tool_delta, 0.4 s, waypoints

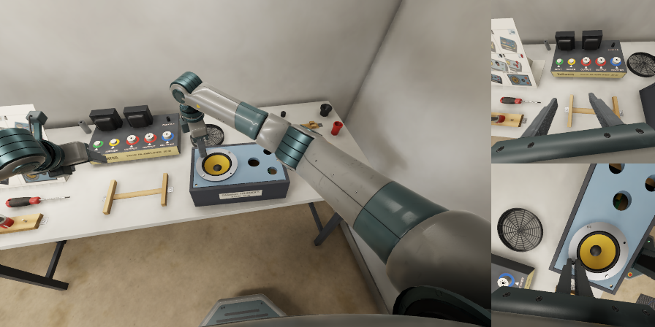R -155 589 514, 0 100 0, 36 0 -93, 8. L -479 512 403, -20 82 54, 94 0 35, 78. Base. Camera 723, 0 79 62, 100 0 0

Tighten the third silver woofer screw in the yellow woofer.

R500499498500499485515 B500500500
